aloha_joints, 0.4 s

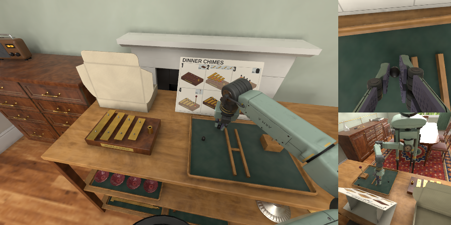R joints 92 96 -83 110 -95 80 42, 674 -311 55, 31 -13 -94, -40 -92 0, 14. Torso joints 595. Base. Camera 240 -11 533, 75 -10 -65, -13 -99 0
[1.607, 1.673, -1.451, 1.918, -1.661, 1.396, 0.740, 0.12, 0.595, 0.000, 0.000, 0.000]

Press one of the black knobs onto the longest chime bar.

[1.489, 1.747, -1.379, 1.970, -1.584, 1.451, 0.838, 0.06, 0.595, 0.000, 0.000, 0.000]
